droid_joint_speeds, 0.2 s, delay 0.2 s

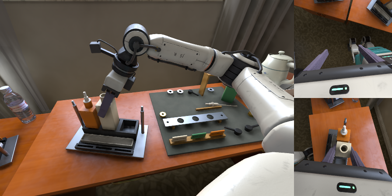R joints 88 47 -72 107 -90 78 12, 507 -116 128, 28 38 -88, 75 -66 -4, 52. L joints 6 137 33 99 -32 109 -147, 280 301 366, 0 0 -100, 0 -100 0, 128. Torso joints 208. Base. Head -34 37. Camera 142 -48 431, 66 -44 -61, -56 -83 0

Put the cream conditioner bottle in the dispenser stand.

[-0.06, 0.05, -0.02, 0.08, -0.07, -0.08, 0.02, 0.67, 0.00, 0.00, 0.00, 0.00, 0.00, 0.00, 0.00, 0.00, 0.000, 0.000, 0.000, 0.00, 0.00, 0.00]
